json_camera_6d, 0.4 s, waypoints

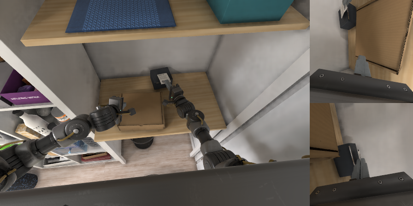R 69 -120 857, -43 -75 50, -1 -55 -83, 0. L -153 8 720, 15 -23 96, -14 96 25, 0. Base. Head -6 57. Camera 768, 0 -53 -85
{"right": {"position": [0.069, -0.120, 0.857], "rotation": [-0.902, 0.363, -0.233, -0.006, -0.552, -0.834], "gripper": 0.000}, "left": {"position": [-0.153, 0.008, 0.720], "rotation": [0.979, 0.173, -0.107, -0.141, 0.958, 0.251], "gripper": 0.000}, "base": [0.000, 0.000, 0.000], "head": [-0.100, 1.000]}

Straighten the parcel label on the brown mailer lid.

{"right": {"position": [0.069, -0.086, 0.800], "rotation": [-0.922, 0.318, -0.222, -0.005, -0.581, -0.814], "gripper": 0.001}, "left": {"position": [-0.153, 0.008, 0.720], "rotation": [0.979, 0.172, -0.107, -0.141, 0.958, 0.251], "gripper": 0.000}, "base": [0.000, 0.000, 0.000], "head": [-0.103, 1.001]}
